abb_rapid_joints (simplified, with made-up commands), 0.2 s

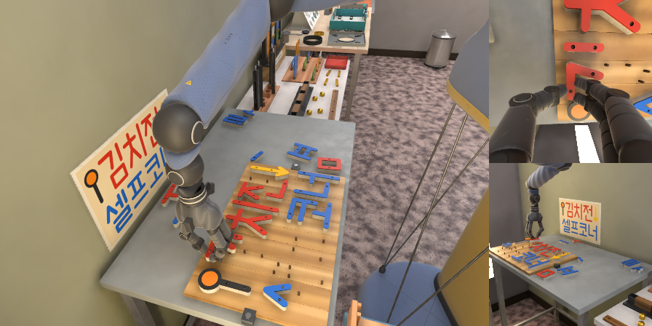R joints 85 0 -109 67 -71 6 -1, 809 157 58, -7 1 -100, -93 35 7, 9, tips 0 -16 176, 15 15 178, -15 16 177. Torso joints 823. Base. Camera 685 655 724, 4 -78 -62, -100 0 -5
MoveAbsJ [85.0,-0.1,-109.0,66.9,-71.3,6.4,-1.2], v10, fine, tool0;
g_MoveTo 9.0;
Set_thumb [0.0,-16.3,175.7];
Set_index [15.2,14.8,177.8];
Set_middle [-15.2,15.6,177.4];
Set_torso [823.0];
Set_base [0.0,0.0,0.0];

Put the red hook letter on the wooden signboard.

MoveAbsJ [84.6,-0.5,-109.0,65.7,-71.7,6.9,-1.0], v30, fine, tool0;
g_MoveTo 0.0;
Set_thumb [0.0,-4.9,170.6];
Set_index [15.2,5.5,174.4];
Set_middle [-15.2,6.2,174.0];
